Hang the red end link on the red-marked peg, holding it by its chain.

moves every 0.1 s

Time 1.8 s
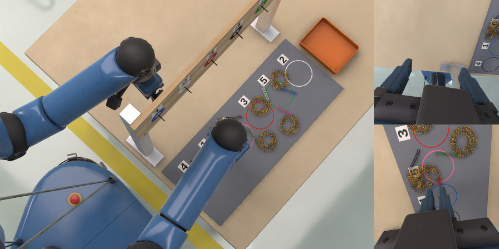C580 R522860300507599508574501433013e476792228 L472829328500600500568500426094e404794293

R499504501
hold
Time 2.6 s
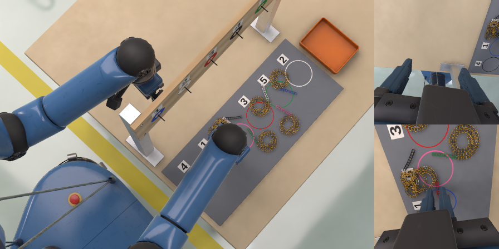C580 R524866298507599508575500434013e476792228 L472829328500600500568500426094e404794293

R501514498
R500509499
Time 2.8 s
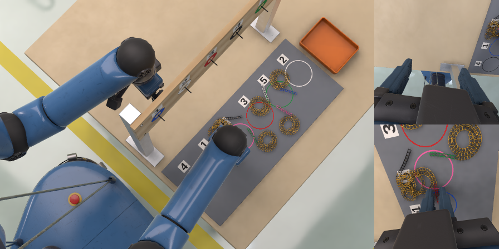C580 R524869298507599508575500433013e477792228 L472829328500600500568500426094e404794293

R500506500
R500504500
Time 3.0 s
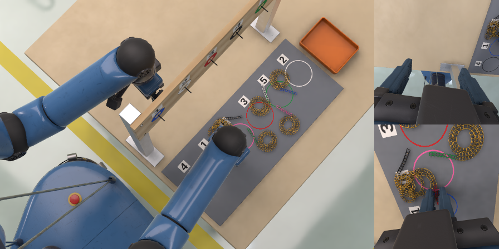C580 R524870298507599508575500433013e477792228 L472829328500600500568500426094e404794293

hold
R500502500500500500497
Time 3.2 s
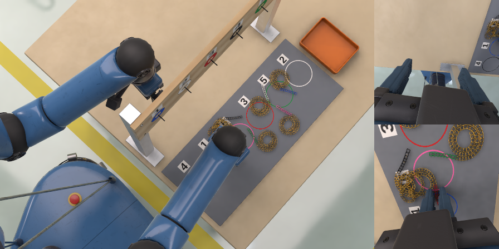C580 R524870298507599509575500433013e477792229 L472829328500600500568500426094e404794293

hold
hold
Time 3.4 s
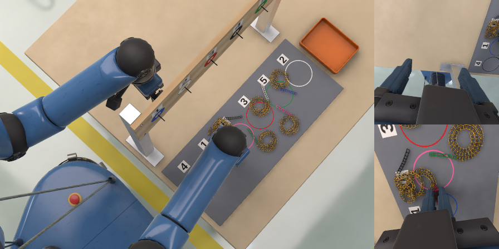C580 R524870298507599508575500433011e477792229 L472829328500600500568500426094e404794293

R499502500500500500497
hold
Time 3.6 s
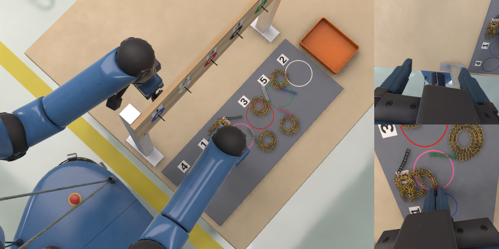C580 R524870298507599508575500433006e477792229 L472829328500600500568500426094e404794293

R499502500500500500497
hold
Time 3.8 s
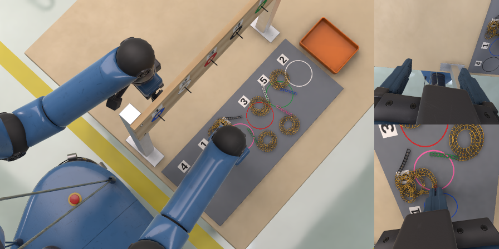C580 R524870298508599509575500433002e477792229 L472829328500600500568500426094e404794293

hold
hold
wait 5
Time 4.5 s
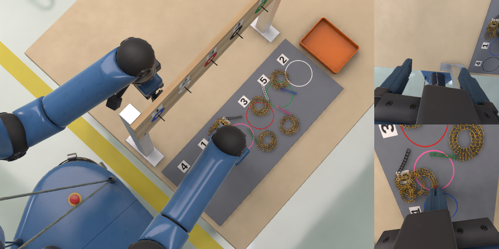C580 R524870298508599509575500433002e477792229 L472829328500600500568500426094e404794293

R500493500501503503500
R500484501502505507500
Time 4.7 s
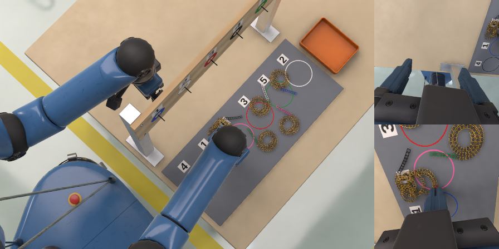C580 R524869298506599509573502432002e477792228 L472829328500600500568500426094e404794293

R502474504503508510500
R502468507503510513500
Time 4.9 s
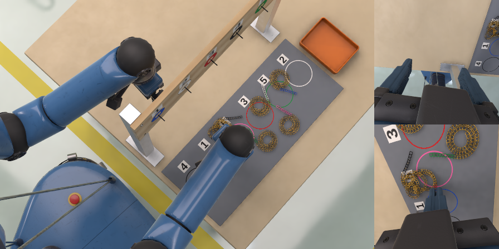C580 R524864299499599511569508428002e479791229 L472829328500600500568500426094e404794293

R502466510504511514500
R502466511504511514500
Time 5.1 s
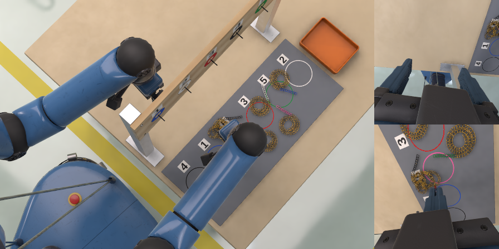C580 R525856301490598514561518423002e481790230 L472829328500600500568500426094e404794293

R501467510504510514500
R502466510504510514500
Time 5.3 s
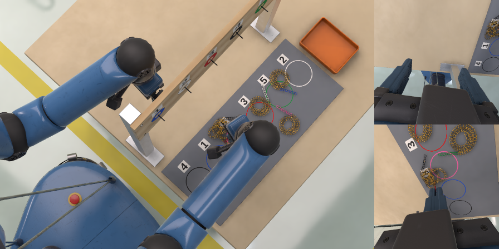C580 R525849303481596519552526419002e484789232 L472829328500600500568500426094e404794293

R502466510504511514500
R501465509504511514500
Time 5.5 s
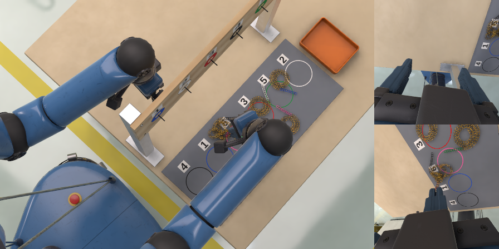C580 R526841305472593523542534416002e487788233 L472829328500600500568500426094e404794293

R501465507504511514500
R501466506504511514500
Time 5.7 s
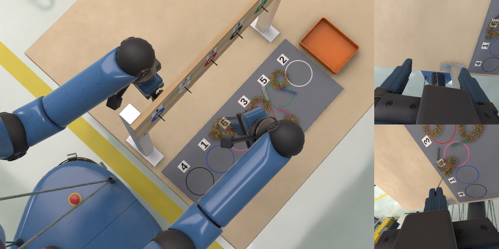C580 R526833307465589529531540414002e490787234 L472829328500600500568500426094e404794293

R501465506504510514500
R500465505504510514500
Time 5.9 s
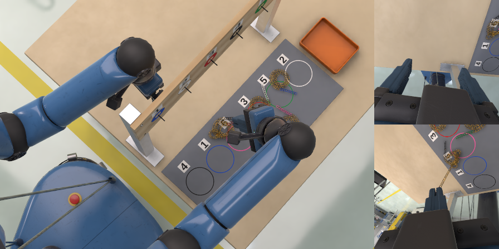C580 R526826308458584534519545413002e493786234 L472829328500600500568500426094e404794293

R500465504504511514500
R500465503504511514500
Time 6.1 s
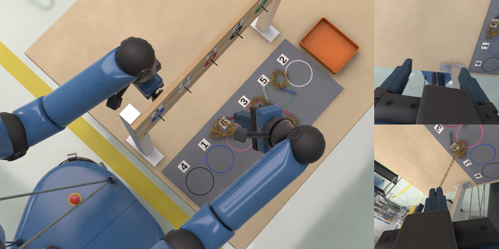C580 R526818309453578541507549413002e494785234 L472829328500600500568500426094e404794293

R500465502504510514500
R499465501504510514500
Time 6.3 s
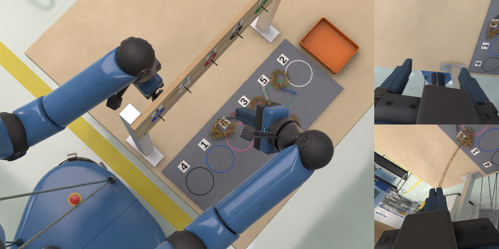C580 R526810310448572547495552415002e496785233 L472829328500600500568500426094e404794293

R499466500504511514500
R499468500504510513500
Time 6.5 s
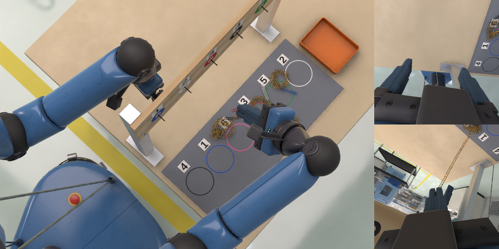C580 R526802310445565553482553417002e497785232 L472829328500600500568500426094e404794293

R499473500503508511500
R499479500503506509500
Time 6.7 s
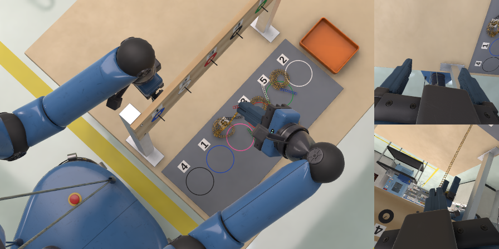C580 R526797310444560557474553419002e497785231 L472829328500600500568500426094e404794293

R500489500
hold
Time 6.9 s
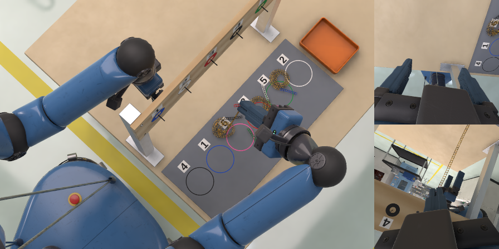C580 R526793310443555561468553422002e497785230 L472829328500600500568500426094e404794293

R499500501500500501500
hold
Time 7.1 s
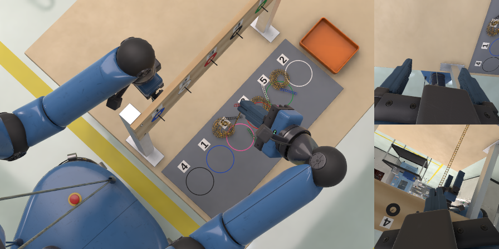C580 R526793310443555561467553422002e497785230 L472829328500600500568500426094e404794293

hold
hold
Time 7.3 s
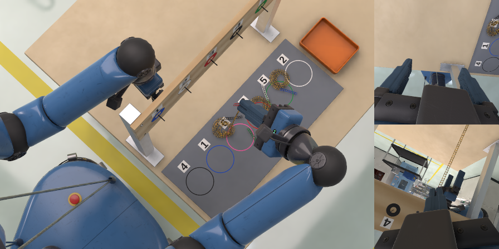C580 R526793310443555561467553422002e497785230 L472829328500600500568500426094e404794293

hold
hold
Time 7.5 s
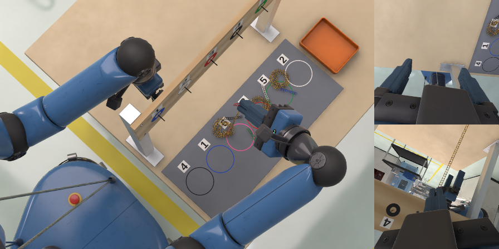C580 R526793310443555561467553422002e497785230 L472829328500600500568500426094e404794293

hold
hold
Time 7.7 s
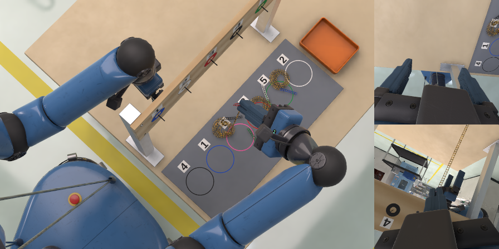C580 R526793310443555561467553422002e497785230 L472829328500600500568500426094e404794293

hold
hold
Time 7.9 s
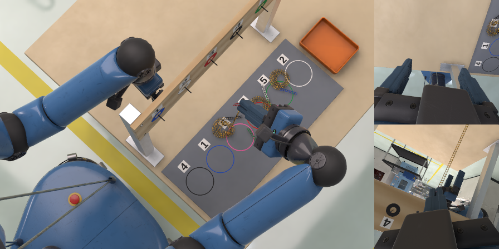C580 R526793310443555561467553422002e497785230 L472829328500600500568500426094e404794293

R500490500500501502500
R500480500500503506500
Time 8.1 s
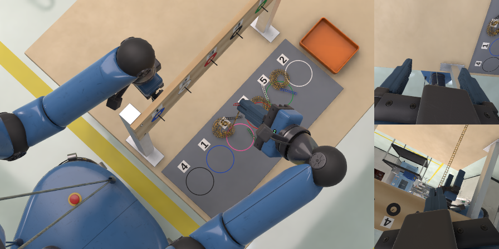C580 R526792310442554561466552422002e498785230 L472829328500600500568500426094e404794293

R499472500501504510500
R498468503501505514500
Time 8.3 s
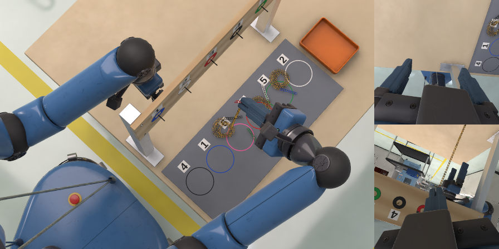C580 R525786310440550563460550423002e499784231 L472829328500600500568500426094e404794293

R497474511501505514500
R495484519501505513500
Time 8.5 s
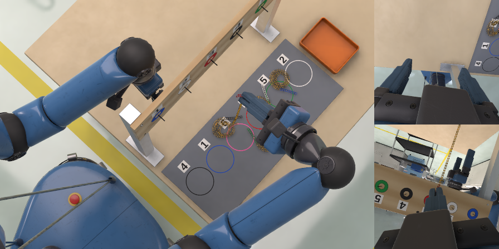C580 R525780312438543566452545425002e500783231 L472829328500600500568500426094e404794293

R492493520501504511500
R490499517501503508500
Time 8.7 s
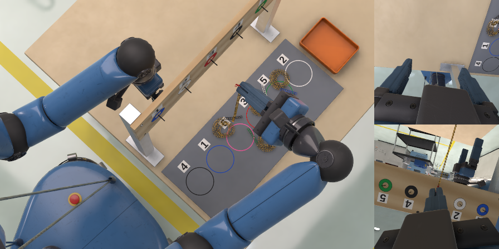C580 R523778317437537568446541427002e500783233 L472829328500600500568500426094e404794293

R491501512501502506500
R493500507501502504500
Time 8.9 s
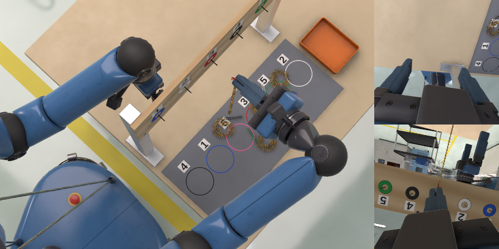C580 R521778320436533569443539428002e498783233 L472829328500600500568500426094e404794293

R496500503500501502500
hold
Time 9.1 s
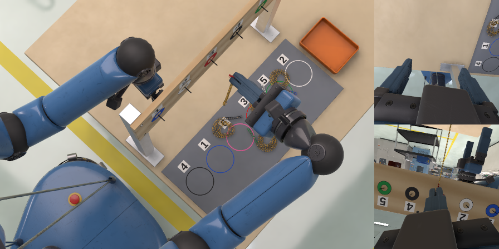C580 R520778321436532570441538429002e498784233 L472829328500600500568500426094e404794293

hold
hold
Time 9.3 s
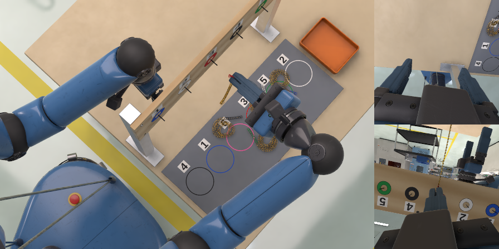C580 R520778321436532570441538428002e498784233 L472829328500600500568500426094e404794293

hold
hold
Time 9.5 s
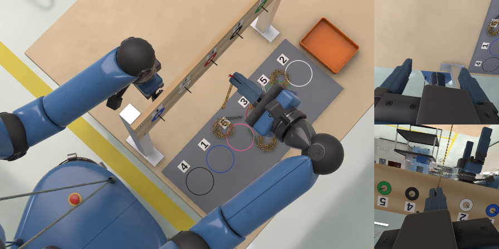C580 R520778321436532570441538428002e498784233 L472829328500600500568500426094e404794293

hold
hold
